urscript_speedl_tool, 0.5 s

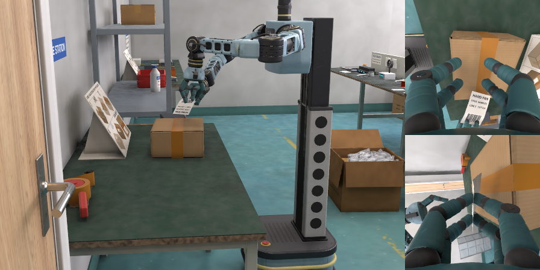R -63 381 2146, -37 31 -88, 9 95 30, 0, tips 19 -4 130, 19 6 130, -19 5 130, -19 -5 129. L -46 338 1914, -11 99 5, -99 -11 -6, 31, tips 19 24 131, 19 -23 131, -19 -23 131, -19 23 131. Base. Camera 1328, 0 25 97, 100 1 0

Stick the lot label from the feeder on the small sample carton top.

speedl(in_tool([-0.061, -0.051, 0.146, -0.08, -0.57, -0.16]), a=5) # right
rq_move(255) # right
set_thumb([0.000, 0.000, 0.000]) # right
set_index([0.000, 0.000, 0.000]) # right
set_middle([0.000, 0.000, 0.000]) # right
set_ring([0.000, -0.001, 0.003]) # right
speedl(in_tool([0.002, 0.007, 0.040, 0.17, 0.07, 0.08]), a=5) # left
rq_move(181) # left
set_thumb([0.000, 0.000, 0.000]) # left
set_index([0.000, 0.000, 0.000]) # left
set_middle([0.000, 0.000, 0.000]) # left
set_ring([0.000, 0.000, 0.000]) # left
set_base([0.000, 0.000, 0.000])
